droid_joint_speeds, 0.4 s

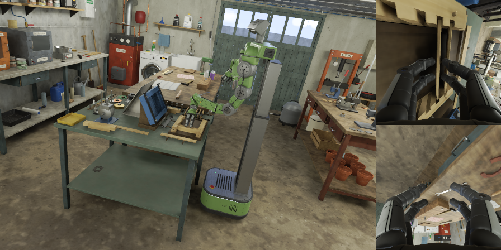R joints 75 -21 72 78 141 134 20, 240 -621 254, 27 -33 -91, 77 64 0, 48, tips 18 -32 147, 18 32 146, -18 32 146, -18 -32 146. L joints -20 -5 18 82 84 139 48, 424 243 42, 0 70 -72, 0 72 70, 12, tips 18 14 146, 18 -14 147, -18 -14 146, -18 14 147. Torso joints 767. Base. Camera 148 2055 833, 14 -91 -39, -97 -21 14

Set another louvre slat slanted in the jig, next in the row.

[0.00, 0.00, 0.00, 0.00, 0.00, 0.00, 0.00, 0.61, 0.000, 0.000, 0.000, 0.000, 0.000, 0.000, 0.000, 0.000, 0.000, 0.000, 0.000, 0.000, -0.26, -0.10, 0.33, -0.03, -0.38, 0.54, -0.50, 0.90, 0.000, 0.000, 0.000, 0.000, 0.000, 0.000, 0.000, 0.000, 0.000, 0.000, 0.000, 0.000, 0.000, 0.000, 0.000, 0.000]
